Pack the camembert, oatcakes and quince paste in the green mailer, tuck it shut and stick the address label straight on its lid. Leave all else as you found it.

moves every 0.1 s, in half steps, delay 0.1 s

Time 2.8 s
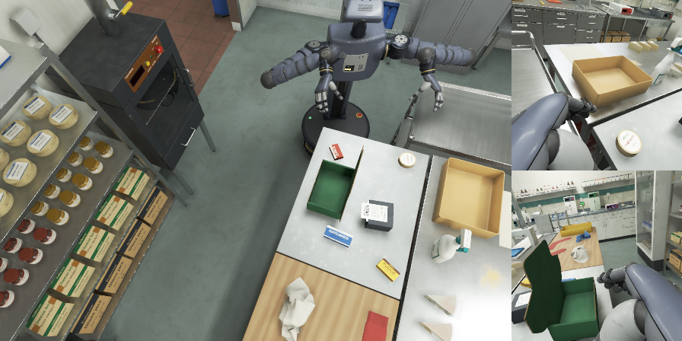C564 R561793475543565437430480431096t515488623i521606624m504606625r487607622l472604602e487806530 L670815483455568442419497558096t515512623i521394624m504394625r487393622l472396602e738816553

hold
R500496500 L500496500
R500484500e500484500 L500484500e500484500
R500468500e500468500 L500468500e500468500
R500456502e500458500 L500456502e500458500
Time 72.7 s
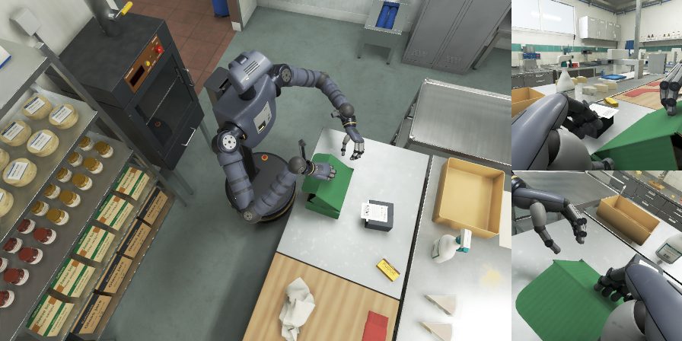C564 R543828406505597525600497493070t515505625i521589626m504589625r488587621l472589609e463830358 L584836426464567435438535570043t515482624i521424625m504424625r488424622l472422610e563836544

R500502500t500506500i500497500m500496500r500497500l500498500 L553544413531502526500t500497500i500503500m500502500r500503500
Rt500505500i500496500r500497500l500497500 L525552403525502521500t500495500m500501500l500503500
Rt500505500i500496500m500496500 L507554399519500517500t500499500m500501500l500501500
Ri500496500m500496500r500497500l500498500 L491554410513500509500t500496500i500503500m500501500r500501500l500502500
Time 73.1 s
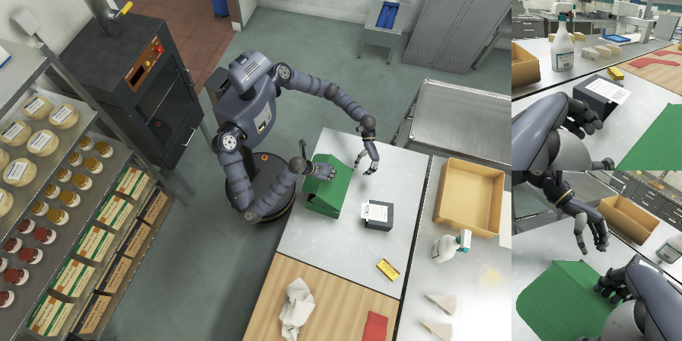C564 R544828406505597525600497493062t516510625i521587626m504588625r488583621l472585609e463830359 L593846408448570451437507577037t515479624i521427625m504426625r488426622l472424610e569834518

Rt499502500m500496500l500498500 L480548427508500504500t500500501i500501500
Ri500498500r500498500 L477538447t500494499i500503499m500502499
Rt499500500i500499500 L480528463t500501500i500499500m500501500
Rt499499500 L487516481500498500500i500499500
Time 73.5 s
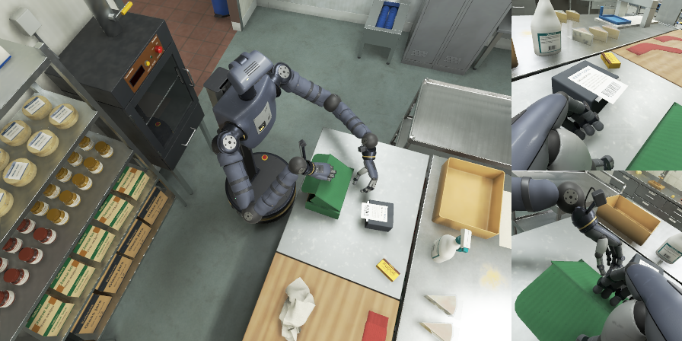C564 R544828406505597525600497493059t516512625i521585626m504586626r488581621l472582609e463830359 L589855394445571455437500577032t515476624i521429625m504427625r488427622l472425610e567835506

L494506492
Rt500498500i501500500
hold
Ri500501500
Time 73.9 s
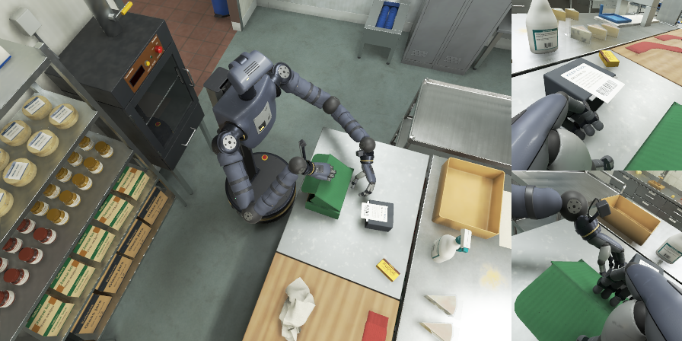C564 R544828406505597525600497493060t515511625i521585626m504586626r488581621l472582609e463830359 L588856392445571455436500577035t515478624i521428625m504428625r488427622l472425610e566836505

R498502500500500496500 L494500500
R498506500500500492500 L486502497
R500516498499500484500 L482502495
R504526494499502474500 L484500495
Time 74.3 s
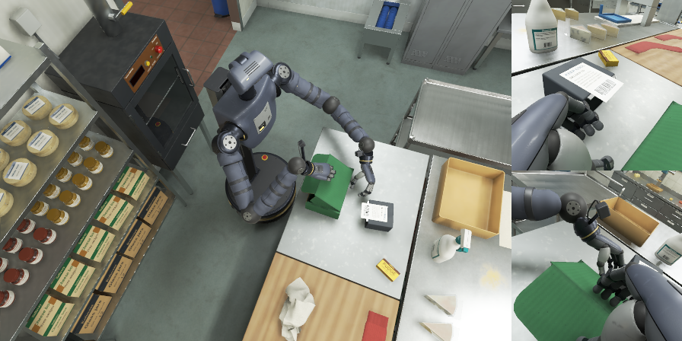C564 R544829406509596525599493493061t516509625i521586626m504584626r488580621l472582609e460832359 L586857392446571455436500577035t515478624i521428625m504428625r488427622l472425610e566836506

R510530491499502476500 L490500499
R518528491499500484500t499501500 L496500500500502500500
R526526491
R529526488500500500500 L498502498t501503500
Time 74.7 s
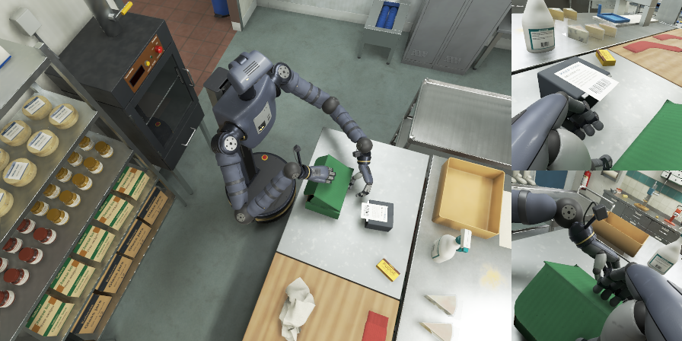C564 R546834405522594524598479493064t517506625i521586626m504584625r488580621l472582609e453838360 L585857392445571455437500577033t514476624i521428625m504428625r488427622l472425610e566836506

R524526491 Lt502504500
R514528493498500496500
R502530496497500488500
R490528501499500480500 Lt501505501
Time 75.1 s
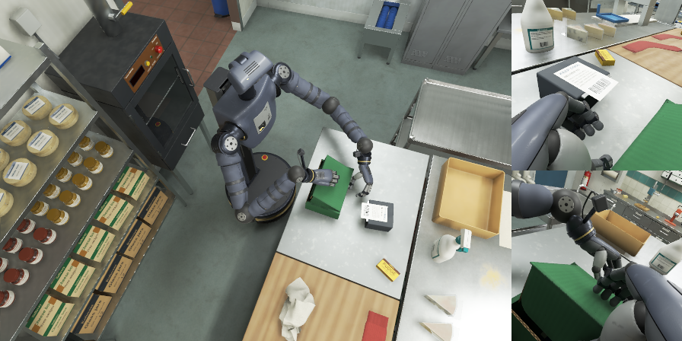C564 R550839403523594524597478493067t518504624i521586626m504584625r488580621l472582609e451840362 L585857392445571455437500578033t515476624i521428625m504428625r488427622l472425610e566836505

R484524503499500480500
R484522505499500484500m500499500 Lt502505501
R490514503r500499500 Lt502505501
Rr500499500
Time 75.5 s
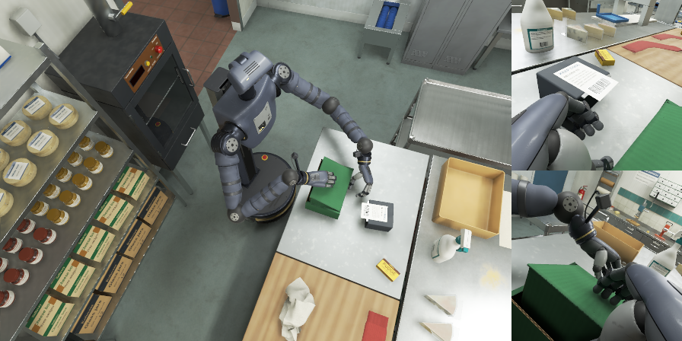C564 R547843404535591523594466493068t517504624i521586626m504587626r487584621l472582609e442844364 L585857391445571455437500578036t515479624i521428625m504428625r488427622l472425610e566836505

R498504500500500500500r500499500
Lt502503500
hold
Rt498504500m500497500r500499500
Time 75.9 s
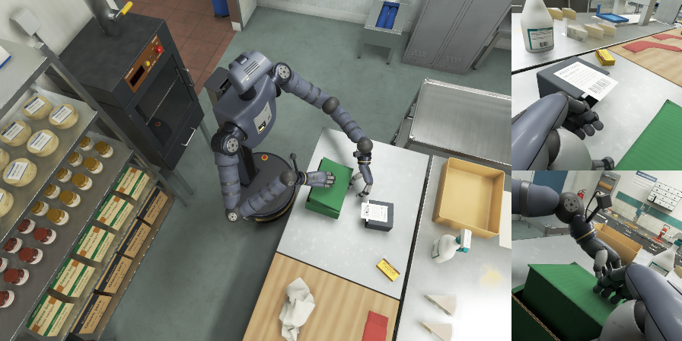C564 R547844404536591523593465493068t517504624i521586626m504588626r487585622l472582609e441844364 L585857392445571455437500578036t515479625i521428625m504428625r488427622l472425610e566837505

R496502502501500510500t499502500m500499500r500499500
R490502507501500520500t500499500m500501500r500501500
R489504511503500526500t500498500i500502500m500501500r500501500l500502500 Lt501502500
R489510511504500530500t500499500i500501500m500499500r500499500 Lt500499500
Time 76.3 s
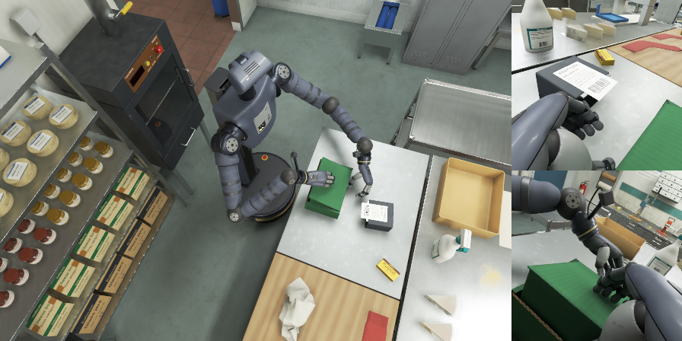C564 R545844405526594524597475492071t517503624i521586626m504591626r487588621l472583609e445842363 L584857391445571455437500578038t516481625i521428625m504428625r488427622l472425610e566837505

R489516511502500528500t500498500i500503500m500499500r501500500l500503500 Lt499498500
R488520509501500524500t500497500i500504500m500501500r500501500l500503500
R490520507503500518500t499494500i500509500m500506500r500511500l501509498 Lt499498500
R494518504503500512500m501506500r500512500l501509498
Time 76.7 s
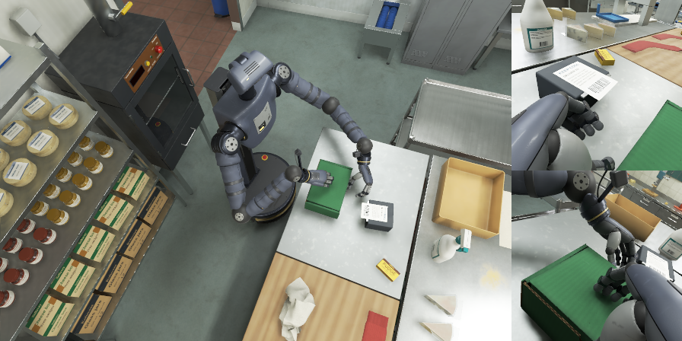C564 R542847406510596525599492492079t517499624i521592626m503595626r487591622l472588609e450841362 L584857391445571455437500577036t515479625i521428625m504428625r488427622l472425610e566837506

R498512504500500506500t498497500m501505500r500511500
R500508502500500504500m501504500r500507499l500505498
Ri500501500
Rr500498500l499503499
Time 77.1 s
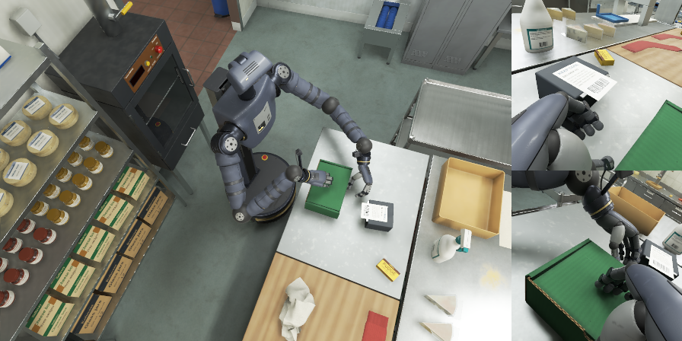C564 R542848407509596525599493491087t515496624i521597626m504598625r488603621l473596607e451841362 L584857391445571455437500577035t515478625i521428625m504428625r488427622l472425610e566837506

R502506502r500496501 L502500500
R502494502r500495501 L506488498
R504476502t500503500i500499500m500498501l500498501 L514472497t500498500i500502500m500502500r500502500l500502500
R514448491498500498500i500499500m500498500r500495500 L520448501502500498500t500495499m500501500
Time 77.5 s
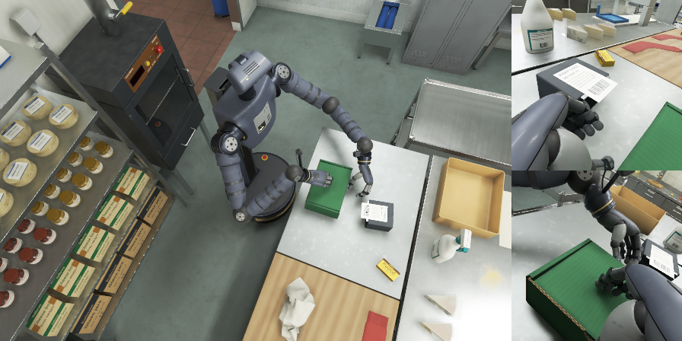C564 R542846407508596525599494492087t515496624i521597626m504599625r488598622l472598606e452840362 L585854391445571455437500577035t515478625i521428625m504428625r488427622l472425610e566835505

R523430479496502492500t500509501i500497500m500495500r500494500l500496502 L521430511t500498500i500501500m500501500l500501500
R542436460491506482500t500505500i500496500m500496500l500496501 L506430544506500494500t500495500i500504500m500505500r500505500l500504500
R561458441487510475500t500511500i500489500m500488500r500489500l500494502 L488446579511500487500t500494500i500507500m500507500r500507500l500507500
R572478428482512469500t499509500i500490500m500488500r500488500l500489502 L477462599521502479500t500493500i500509500m500509500r499508500l500509500e525468585
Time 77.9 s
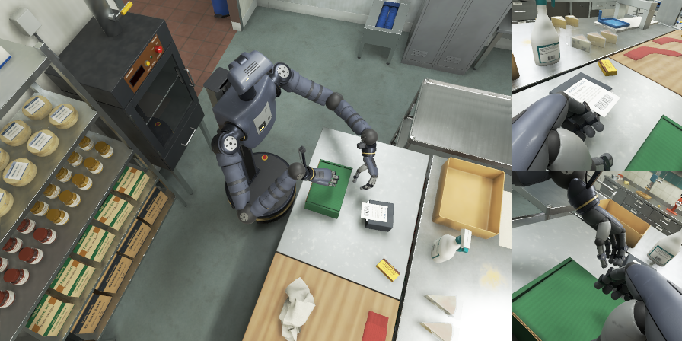C564 R551834398519596518598482488072t516505625i521591626m504592626r488591622l472592608e458835360 L587841400450576458436500577025t515473624i521433625m504433625r488432622l472430610e571829512

R574494426482512465500t499510500i500490500m500488500r500488500l500489501 L470474604530504470500t500495499i500502500m500501500l500506500
R574506424480512463500t500510500i500490500m500488500r500488500l500487500 L465482602538504462500t500501500i500501500m500501500r500502500l500502500
R572516422480514461500t500509500i500489500m500488500r500488500l500489500 L461488598544504458500t500497500i500505500m500505500r500505500l500506500
R574528426480514461500t500509500i500488500m500488500r500493500l500495500 L461490596544504458500t500498500i500505500m500505500r500505500
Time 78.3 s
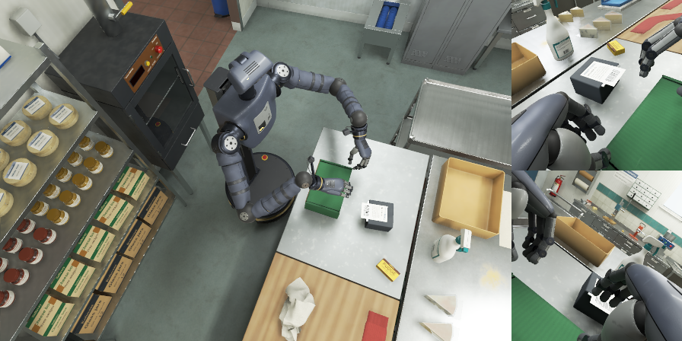C564 R568834381545589502588456484045t515517625i521578626m504576626r488575622l472576609e457839362 L581837423472594481438497578017t515469624i521437625m504437625r487438622l472436610e576820526

R575542434480514463500t500508500i500494500m500495500r500495500l500495500 L463490594540504462500t500497500i500505500m500505500r500505500l500506500
R567558446482512467500t500504500i500495500m500496500r500497500 L470492578530504470500t500496500i500505500m500505500r500506500l500506500
R558572459487508475500t500501499i500497499 L479496553521502481500i500505500m500505500r500505500l500506500
R539568476491506484500t501507498i500493499m500496499 L489500527513502489500t499496500i500505500m500505500r500506500
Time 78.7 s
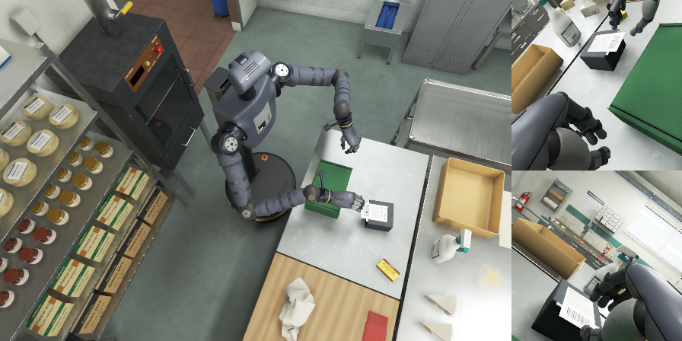C564 R583844368563576488575436484031t515524625i521569626m504569626r488569622l472572609e458847370 L576835440494600503438494578005t516465624i521444626m504444625r487445622l472444610e577814532

R522552491t500502500i500499500m500499500 L496500508t499496500i500506500m500505500
R508530500 Lt500496500m500505500
Lt500496500
R498502500t500499500 Lt500496500
